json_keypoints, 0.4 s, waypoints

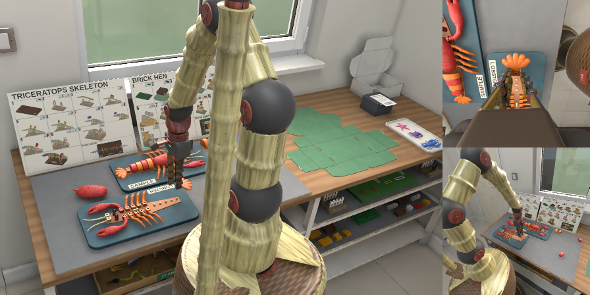R 434 -105 112, 0 -1 -100, -97 23 0, 19. Base. Camera -407 604 1000, 56 -61 -56, -69 -72 9
{"arm": {"points": [434.4, -103.4, 231.9, 453.5, -109.0, 111.9, 415.2, -100.2, 111.8]}, "base": [0.0, 0.0, 0.000]}

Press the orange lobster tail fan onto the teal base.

{"arm": {"points": [434.5, -100.9, 199.4, 444.1, -103.0, 79.4, 424.7, -98.4, 79.4]}, "base": [0.2, 0.1, 0.000]}
